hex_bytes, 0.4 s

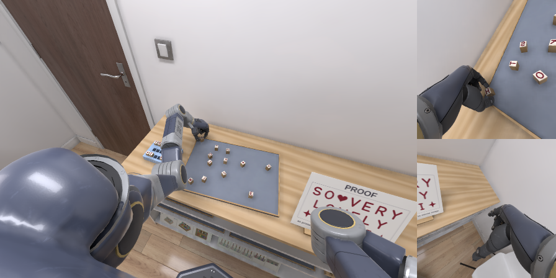R 536 444 -62, 0 100 0, 98 0 19, 72, tips 15 -12 123, 15 106 124, 6 44 75, -10 40 66, -22 39 60. L -37 667 626, 0 100 0, -81 0 -58, 14, tips 15 -26 124, 15 -67 125, 7 -43 74, -10 -40 66, -22 -39 60. Base. Head 32 47. Camera 701, 0 73 68, 100 0 0

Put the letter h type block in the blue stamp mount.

80080080080080080040E8008008008008008008008008008008008008008008007FB7FF80E800800800E307FF7E1801801824801800800800800800800800800800800800800800800
